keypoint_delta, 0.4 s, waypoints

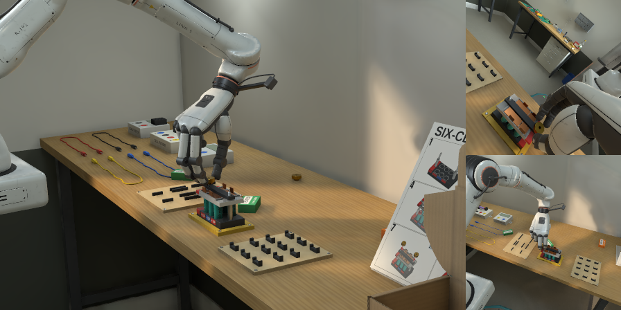R -71 464 1714, 1 100 2, -75 2 -66, 24, tips 21 45 177, 34 92 178, 8 88 177, -15 61 79, -31 59 72. Camera 567, -1 24 97, 100 3 0

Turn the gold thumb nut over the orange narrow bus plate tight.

R498499500467501517533500478t501498500i500499500m501502501r501495511l501495509
